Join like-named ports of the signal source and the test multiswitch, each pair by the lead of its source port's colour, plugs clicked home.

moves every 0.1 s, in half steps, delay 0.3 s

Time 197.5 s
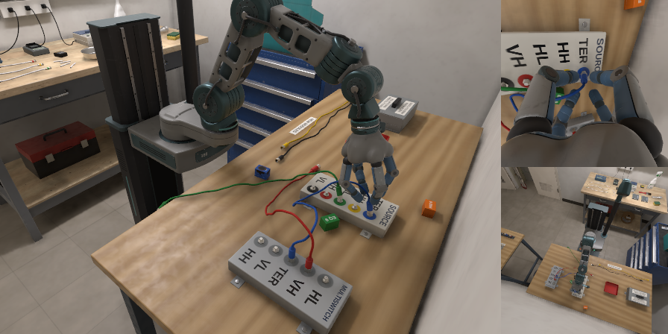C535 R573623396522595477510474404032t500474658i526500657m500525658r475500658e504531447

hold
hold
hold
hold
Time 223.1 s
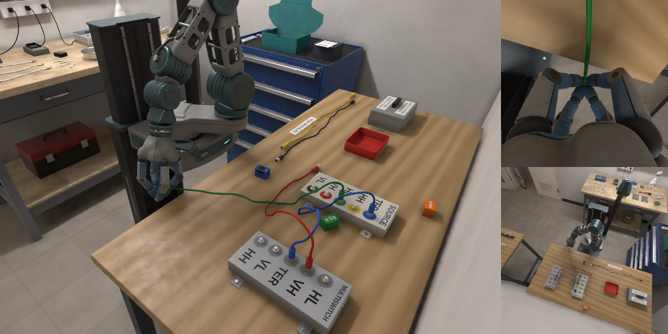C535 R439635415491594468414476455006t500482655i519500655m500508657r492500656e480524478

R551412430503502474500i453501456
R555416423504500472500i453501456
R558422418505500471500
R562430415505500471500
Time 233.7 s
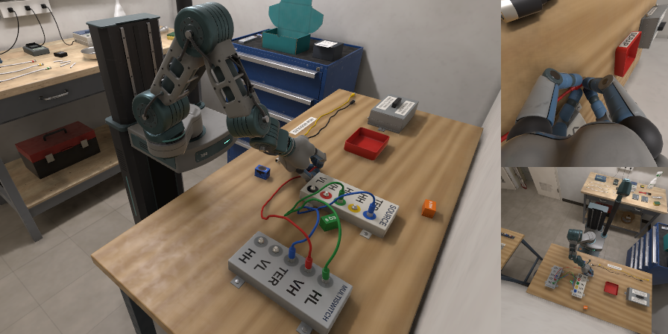C535 R551637450565564541576446465007t500483656i507500657m500509657r483500656e475536426

R499500502t500533475
R497492501
R497470501493500501500
R499438497483500502500t500529480i456500455m500455455r544500462
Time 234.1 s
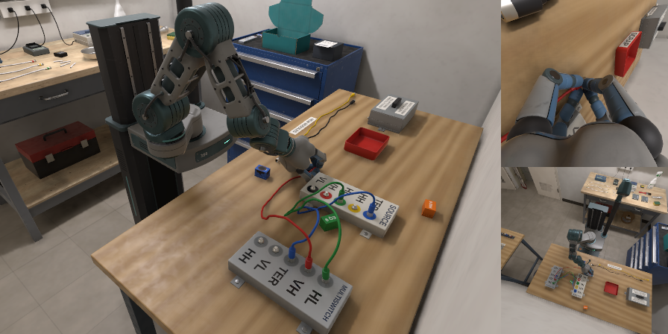C535 R551637449564564541576446465006t500484655i506500657m500509657r483500656e475536426

R505414491467498502500t500524485i461500464m500460464r539500470
R512402484450496504500t500519489i467500473m500466473r533500478
R516400477436492507500i466500472m500465472r533500477
R515404474428488510500t500524485i462500466m500461466r538500471
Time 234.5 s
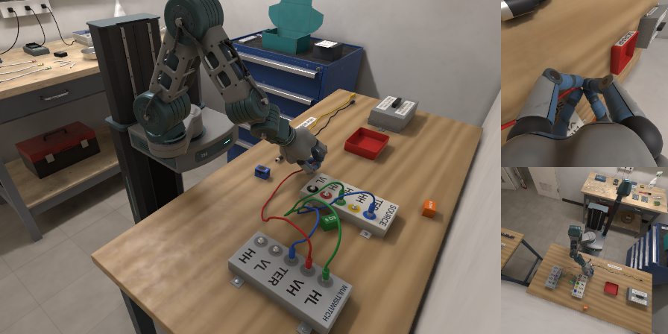C535 R551627448564569533577442473006t500484655i506500657m500509657r483500656e465528435

R513424473427484511500t500527482i458500460m500457460r542500466
R513452473427480516500t500530479i455500453m500453453r546500460
R516478472429478524500t500533475i452500446m500451446r549500453
R518492473435478534500
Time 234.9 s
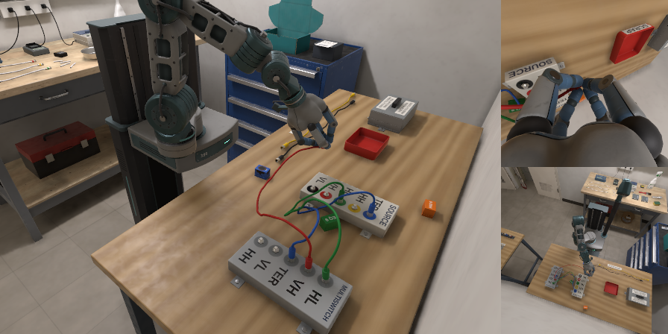C535 R554608442558581502581442508007t500484655i506500657m500509657r483500656e451524445

R517498475439482546500r548500454
R518500473447490557500t500532476i453500447r545500456
R519502474455502564500
R520506472462514566500
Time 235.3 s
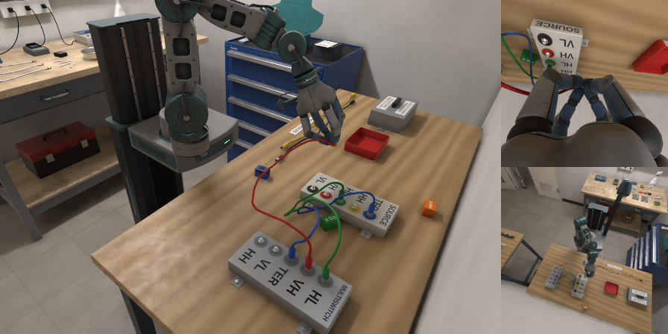C535 R556605435541586471587473542006t500484654i506500657m500509657r486500655e464524449

R517526475469524563500
R512558475471528555500
R502580469476524542500
R486584460483516525500
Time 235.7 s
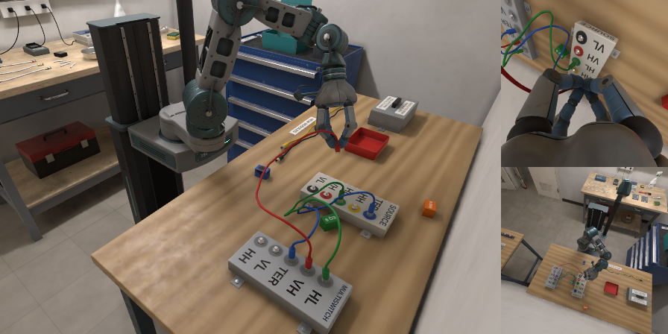C535 R559607429499585447590524537006t500484654i506500656m500509657r486500655e499530463

R477566452491508511500t500530478i454500451m500452451r543500460
R472536452495504504500m500452450r544500459
R480514466t500532476i453500447m500451447r545500456
R489502480t500530478i454500451m500452451r543500460
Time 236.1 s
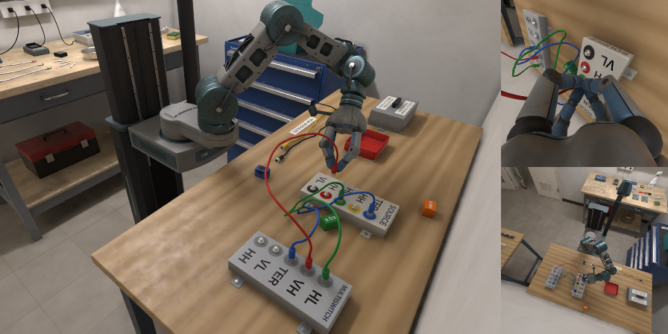C535 R556622421475575439586546521006t500484654i506500656m500509657r486500655e519542468

R494498490t500526483i459500460m500457460r538500468
R498500496t500523486i463500467m500461466r534500474
hold
hold
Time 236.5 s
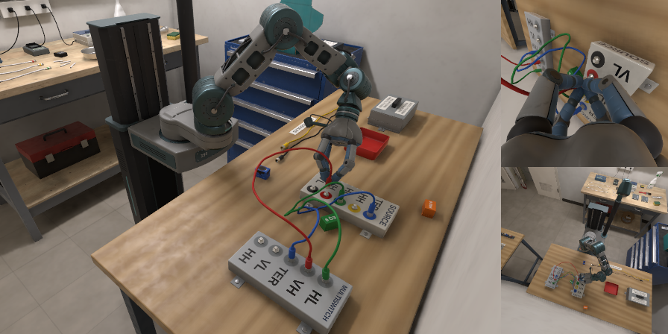C535 R554624415474574438586547520006t500484654i506500656m500509657r486500655e518541465

Rt500521487i465500470m500463469r532500476
Rt500516491i471500478m500469477r525500483
Rt500514493i474500481m500472480r522500486
hold
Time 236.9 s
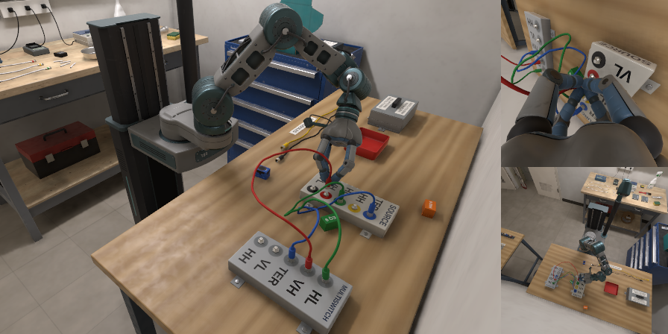C535 R553624415474574438586547521006t500484655i506500657m500510657r486500655e518541465

hold
Rt500518489i469500475m500467474r528500481
Rt500522486i464500469m500462469r532500476
Rt500523485i462500466m500460466r535500473
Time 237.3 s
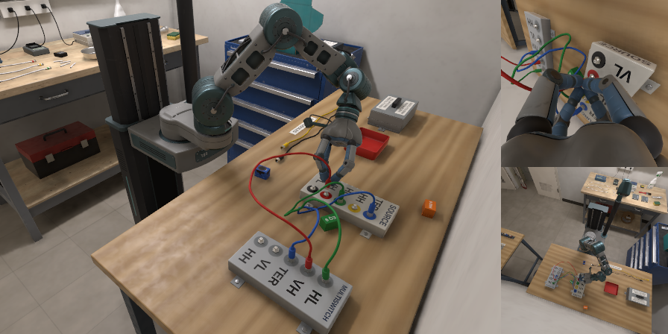C535 R553624416474574438586547521007t500484655i506500657m500510658r485500655e518541465

hold
hold
R500504500495502502500
R500510500482504504500
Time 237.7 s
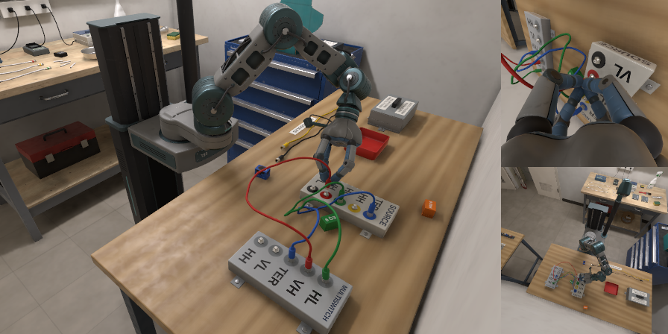C535 R553624416474574438586547521007t500484655i506500657m500510657r485500655e518541465

R502514501475504504500
R503516499472504505500t500525483i460500463m500458462r537500470
R501518498479504504500t500523485i462500466m500460466r535500473
R501520498
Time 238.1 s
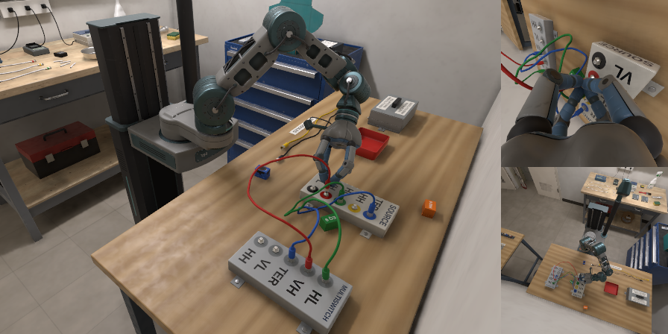C535 R554625415471567432585550514007t500484655i506500657m500510657r485500655e522545468

R499518497
R498516495t500525484i461500464m500458463r537500471
Rt500528480i457500457m500455456r541500464
R499510497t500531477i454500451m500452450r544500459
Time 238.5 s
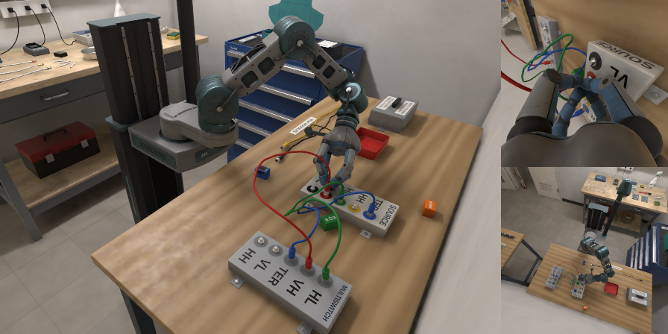C535 R554628415469560426585553507007t500484655i506500656m500510657r485500655e528550472

R499510497t500532475i453500447m500450446r546500455
R499510497
Ri453500448
hold
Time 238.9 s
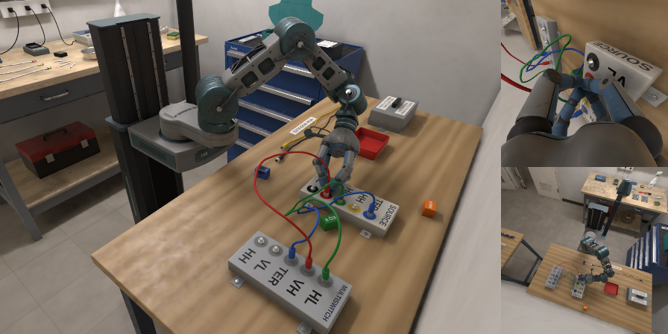C535 R554629416469560426585553507006t500484655i505500656m500510657r485500655e528551472

hold
R501504498t500531477i454500450m500451449r545500457
R502498501t500522485i467500469m500464467r534500473
R507492516t500504497i497500492m500492491r509500493
R513484533501500498500t500491503i518500501m500514500r491500502e508488527
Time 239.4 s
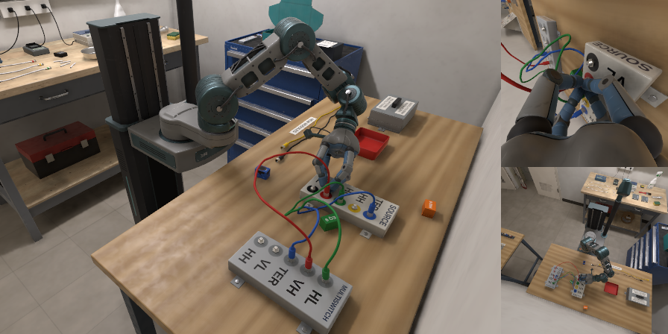C535 R554629416469560426585553507006t500484655i505500656m500510657r485500655e528551472

R517458551498502495500t500489503i520500502m500515501r488500502e508474543
R513436562499508490500r487500504e500460553
R499430566496520479500t500496501i508500502r493500502e488456553
R487436568493530468500r498500501e478456552
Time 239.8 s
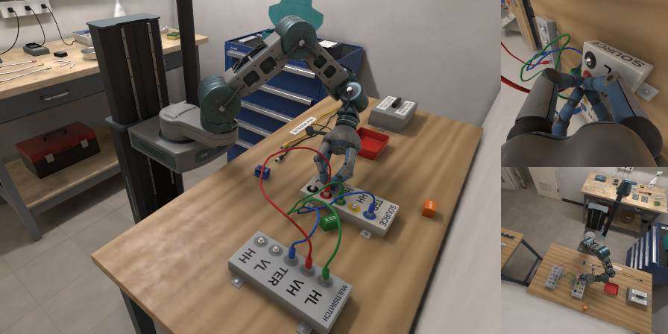C535 R556625421469560426585552507022t500478657i517500656m500519656r480500656e529548477

R475460569491540458500e472460546
R465484565491546456500t500501500e468464540
R463498562489550455500e469472531
R461500561489554455500e470478524
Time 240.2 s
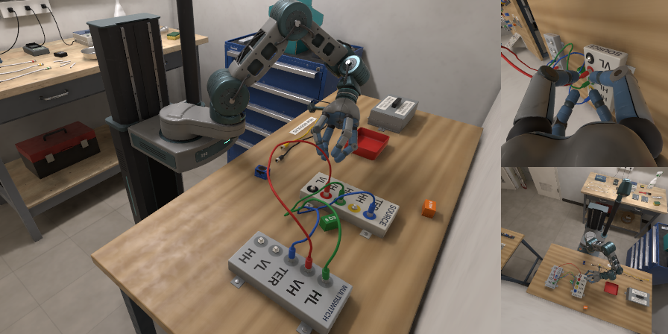C535 R554613435469564430594532487033t500474658i525500657m500525657r474500658e524539487

R461500561486554455500e472484521
R462498563484556459500
R462498563483556461500
R461502561482556462500
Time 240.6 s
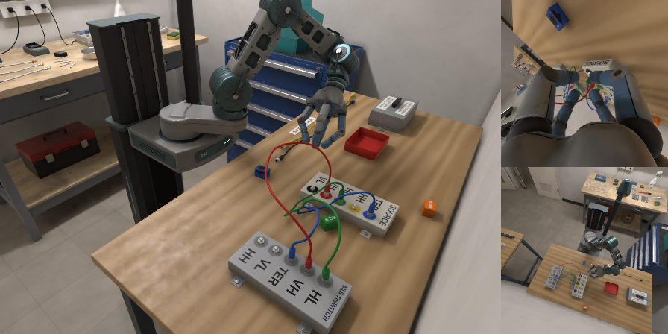C535 R546613449466569436588498452032t500474658i526500658m500526657r474500658e517534493

R461510561481556464500
R464522560480556466500
R470542552480550470500
R474554542483540477500
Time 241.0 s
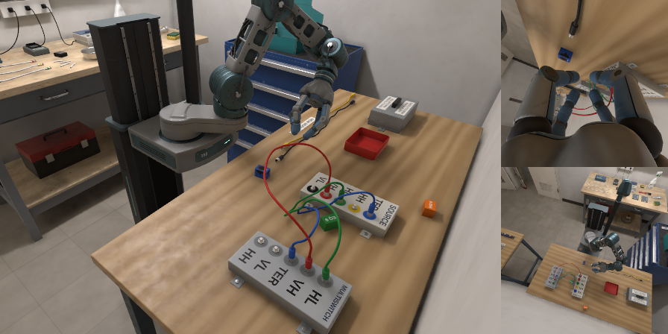C535 R537614462462571441558469424032t500475658i526500658m500526657r474500658e513531498

R482546527490526485500
R490532513495514493500
R498516503
R499506502501502498500
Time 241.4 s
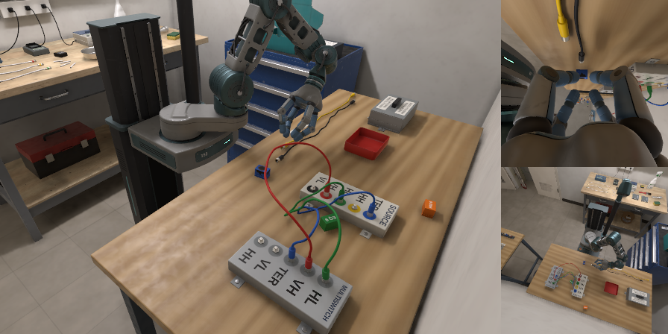C535 R532623471457571444528452417032t500475658i526500658m500526657r474500658e513532502

R500500500
hold
hold
hold
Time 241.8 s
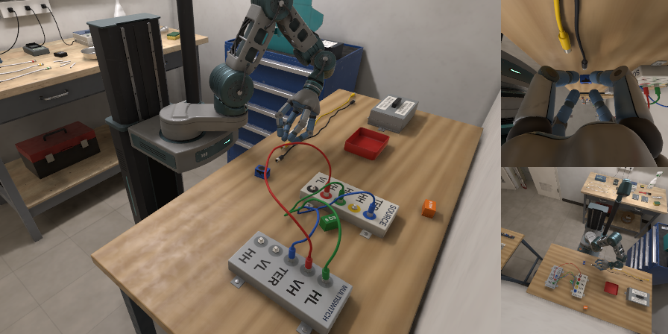C535 R531625472457571445525450417032t500475658i526500658m500526657r474500658e513532502

R490520485
R479540472498500499500
R474546465
R477540471500498500500
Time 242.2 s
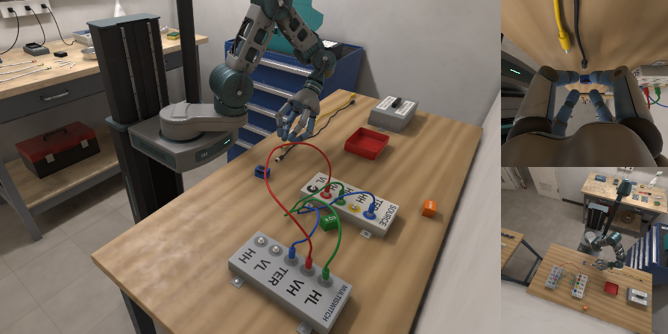C535 R531627471457571445525451417032t500475658i526500658m500526657r474500658e514532502

R484530479
R491520488
hold
hold
